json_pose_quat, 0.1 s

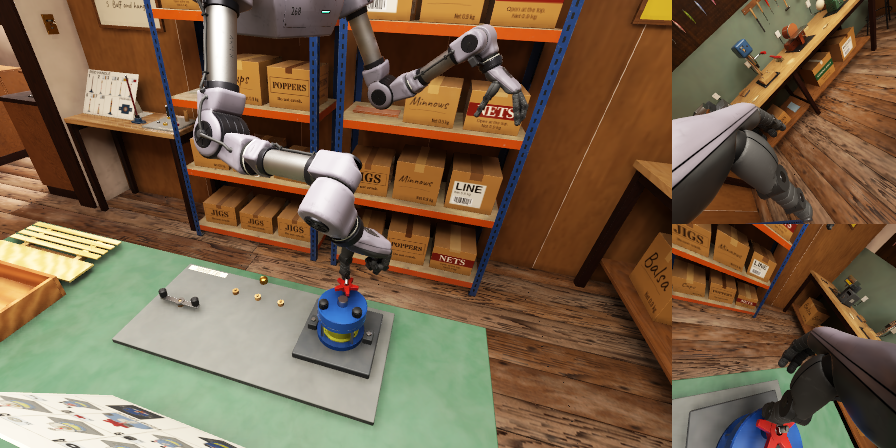R 442 -305 144, -1 0 -100, 40 92 0, 54, tips 17 10 125, 23 79 125, 5 79 125, -11 40 66, -27 38 59. L 530 326 354, 0 0 -100, -100 0 0, 96, tips 15 12 123, 26 -105 124, 5 -106 125, -16 -106 122, -40 -102 103. Base. Camera 680 -793 612, -45 71 -55, 83 55 4
{"right": {"position": [0.442, -0.305, 0.144], "rotation": [0.002, -0.202, -0.979, 0.002], "gripper": 0.054, "thumb": [0.017, 0.010, 0.125], "index": [0.023, 0.079, 0.125], "middle": [0.005, 0.079, 0.125], "ring": [-0.011, 0.040, 0.066], "little": [-0.027, 0.038, 0.059]}, "left": {"position": [0.530, 0.326, 0.354], "rotation": [0.000, -0.707, 0.707, 0.000], "gripper": 0.096, "thumb": [0.015, 0.012, 0.123], "index": [0.026, -0.105, 0.124], "middle": [0.005, -0.106, 0.125], "ring": [-0.016, -0.106, 0.122], "little": [-0.040, -0.102, 0.103]}, "base": [0.000, 0.000, 0.000]}

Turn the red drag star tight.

{"right": {"position": [0.462, -0.309, 0.145], "rotation": [0.001, -0.201, -0.980, 0.002], "gripper": 0.047, "thumb": [0.016, 0.018, 0.124], "index": [0.023, 0.080, 0.125], "ring": [-0.012, 0.040, 0.066], "little": [-0.027, 0.037, 0.059]}, "left": {"position": [0.531, 0.326, 0.354]}}
